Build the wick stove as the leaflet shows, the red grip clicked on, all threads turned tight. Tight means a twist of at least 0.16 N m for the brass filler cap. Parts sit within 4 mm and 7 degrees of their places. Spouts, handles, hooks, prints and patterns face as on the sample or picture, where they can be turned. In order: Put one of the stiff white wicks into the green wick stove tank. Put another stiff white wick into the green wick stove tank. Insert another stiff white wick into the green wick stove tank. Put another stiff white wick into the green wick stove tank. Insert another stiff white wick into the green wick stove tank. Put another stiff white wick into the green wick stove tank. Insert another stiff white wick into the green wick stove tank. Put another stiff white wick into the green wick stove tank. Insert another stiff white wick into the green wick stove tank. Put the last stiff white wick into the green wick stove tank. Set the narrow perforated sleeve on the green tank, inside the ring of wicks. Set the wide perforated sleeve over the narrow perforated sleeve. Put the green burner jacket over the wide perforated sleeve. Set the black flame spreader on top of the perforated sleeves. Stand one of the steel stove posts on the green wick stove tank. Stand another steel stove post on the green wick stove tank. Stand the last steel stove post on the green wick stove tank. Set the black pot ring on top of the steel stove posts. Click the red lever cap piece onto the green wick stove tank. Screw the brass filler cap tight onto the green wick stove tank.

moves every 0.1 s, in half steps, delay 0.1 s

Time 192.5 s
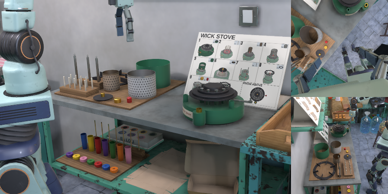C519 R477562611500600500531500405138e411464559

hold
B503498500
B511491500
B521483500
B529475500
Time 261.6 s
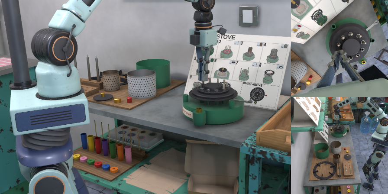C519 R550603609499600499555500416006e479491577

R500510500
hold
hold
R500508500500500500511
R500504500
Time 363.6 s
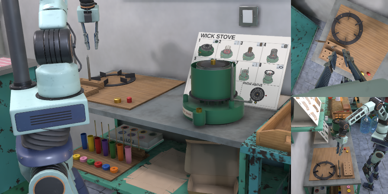C519 R429583699498597523600501507025e422490599

R475502523
hold
R503500500501500502500
hold
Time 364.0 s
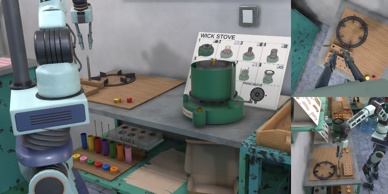C519 R423584705499597524600500506025e419494602

R500504500
R500524500
R500546500
R500554500
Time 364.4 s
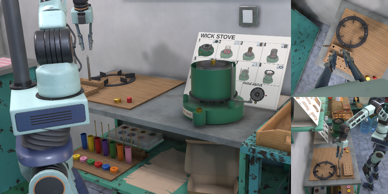C519 R423587705498597524600500506025e419495603

R500552500501500502500
R502546499
R502540499
R499522498
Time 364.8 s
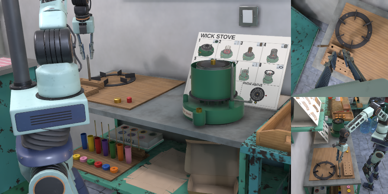C519 R423597705498597525600501506025e420497605

R497506500
hold
R500500500500500500475
hold
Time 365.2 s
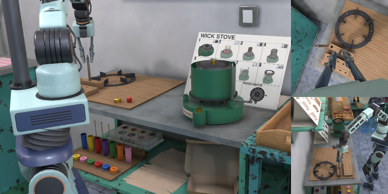C519 R423600705497597525600501506025e420498606

hold
hold
hold
hold
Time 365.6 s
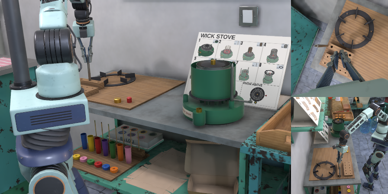C519 R423600705497597525600501506011e420498606

R500494500
R500468500
R500436500
R502410499
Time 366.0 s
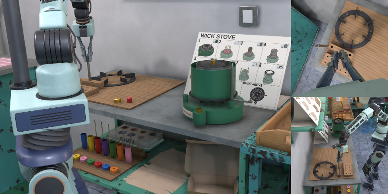C519 R423596705498597525600501506010e420495604

R509400495500502500500e498474476
R535410482500508500500e504468471
R558430466500514500500
R583460453500518500500
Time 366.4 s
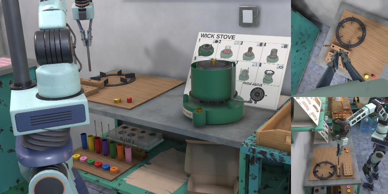C519 R426578703498597525600501503010e420491599

R591486447498520501500
R597500445497522500500
R597502445497524500500
R600500445499524498500
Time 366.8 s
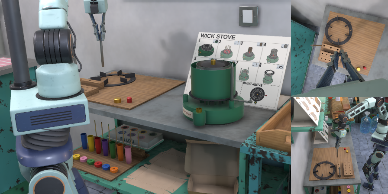C519 R445573693502597525599501489010e426483591

R598500443500524500500
R594502444500522500500
R595500446499522498500
R597500445499522498500
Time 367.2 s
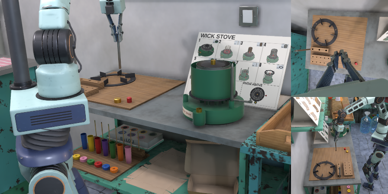C519 R466573681506597524596501471010e432478585

R597500445498524501500e518492488
R597500445500524500500
R595500446499522498500
R597500445499522498500
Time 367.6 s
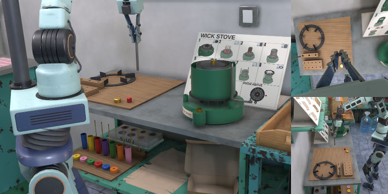C519 R487573669510597523589501455010e436476581

R594500444500522500500
R596502443500522500500
R597500445499524498500
R598500446499524498500
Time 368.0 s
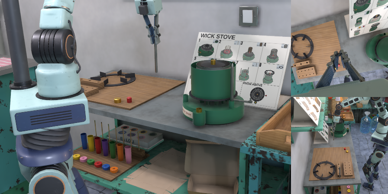C519 R508573657513597521581501441010e443476580

R595500446499522498500
R598500443499522498500
R595498446502522499500e538518508
R595500446502524499500
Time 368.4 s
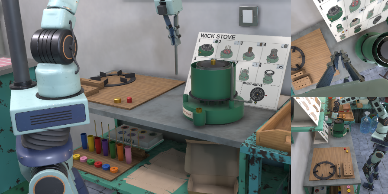C519 R529573645517597517570500428010e451479581

R595500446500524497500
R595500446499522498500
R595498446500522500500
R594498447500522500500
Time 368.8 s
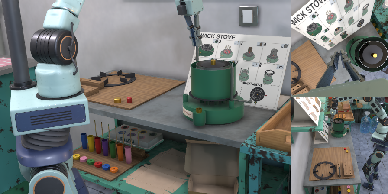C519 R550573634520597514556500417010e461484582

R585500452500520497500
R568500463500516497500
R548498474500510497500
R527498486499506498500
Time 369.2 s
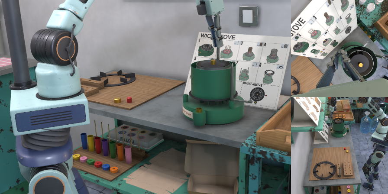C519 R570573623522597511543500410010e474491582

hold
R498500501500500500500
hold
R500502500
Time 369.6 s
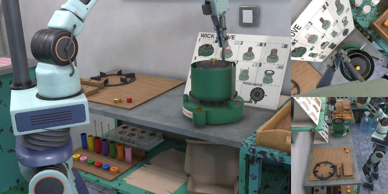C519 R572573622522597510541500409010e475492582

R498516501
R497530503
R498534501500496500500
R500530500500490500500
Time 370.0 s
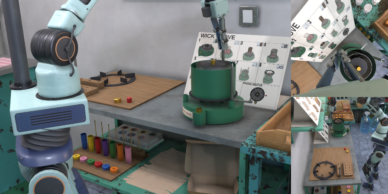C519 R571577622522597510541500409010e475493583

R500524497500480500500
R499516498500472500500
R500508500500466500500e511500488
R500508500501464502500e514502489
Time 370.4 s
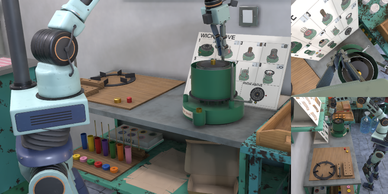C519 R571582622520597513553500415010e477493582

R502512499501466502500
R500516500500470500500
R500520500500480500500
R500522500
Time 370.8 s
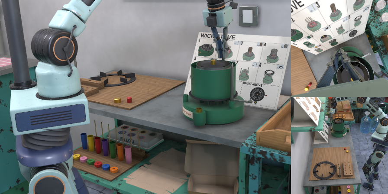C519 R571585622516597518574501433010e480494579

R500520500
R500516500
hold
hold
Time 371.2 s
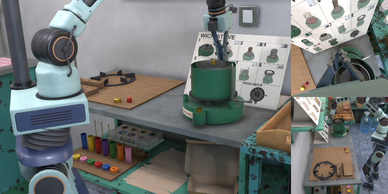C519 R572588622516597519575501434010e481495579

R500506500500500500515
R500504500
hold
R500492500
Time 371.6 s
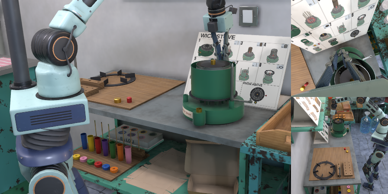C519 R572589622516597519575501434025e481495579

R500466500
R500436500
R496410501
R491400505
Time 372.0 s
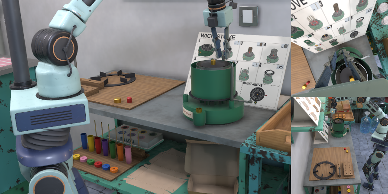C519 R571579622516597519575501434025e479491577

R468414518
R440438534500498500500
R417474547500496500500
R409500553500496500500
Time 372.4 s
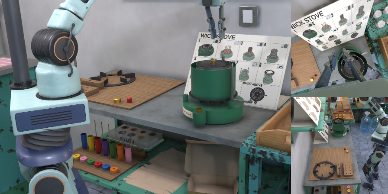C519 R562562627516597519576500434025e469484576

R408514554498496501500e442476511
R408514554500496503500e444480510
R405514554501496502500
R406514553500496500500
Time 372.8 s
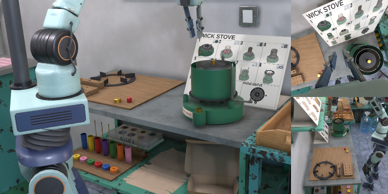C519 R542565639515597520577501437025e457479577

R405512554498494501500
R408512554
R408514554501496502500
R405514554501494502500
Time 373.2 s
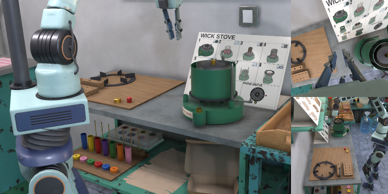C519 R524567649515597520579500439025e450476578

R406512553
R408514554500496500500
R406514556500496500500
R406512556500494500500e462506520
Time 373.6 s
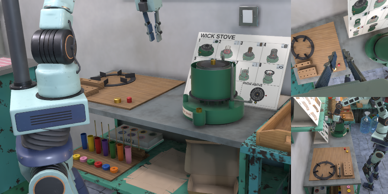C519 R503570660514597520581501442025e442475579

R406514556
R406514556500496500500
R408512554501496502500
R406512553500496503500
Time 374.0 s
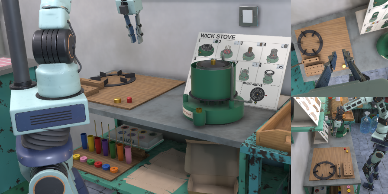C519 R480573674514597521583500445025e432478584

R405514554500494500500
R404514557500494500500
R406512556
R409512553501496502500
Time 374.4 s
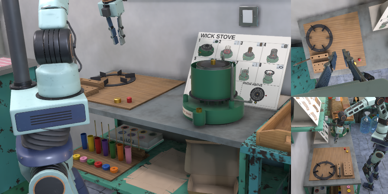C519 R461576684513597521585500447025e427481589

R408512554500494500500e461530531
R406512556500494500500e458536534
R402514557
R408512554503496500500
